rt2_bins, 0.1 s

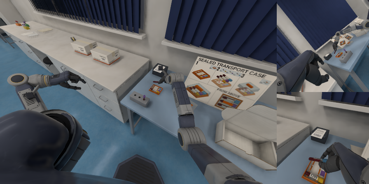R 690 58 87, 12 48 -87, 98 -20 2, 0, tips 15 38 124, 16 60 125, 7 45 63, -10 42 56, -22 42 51. L 363 491 206, 44 -45 -78, -54 56 -62, 23, tips 15 -20 124, 15 -73 125, 6 -43 74, -10 -41 66, -21 -39 60. Base. Head 20 48. Camera 107 30 596, 62 23 -75, 35 -94 0

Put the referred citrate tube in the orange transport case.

0 130 127 125 132 129 127 255 128 128 128 128 128 128 128 128 128 128 128 128 128 128 128 128 128 128 128 128 128 193 128 128 128 128 128 128 128 128 128 128 128 128 128 128 128 128 128 128 128 128
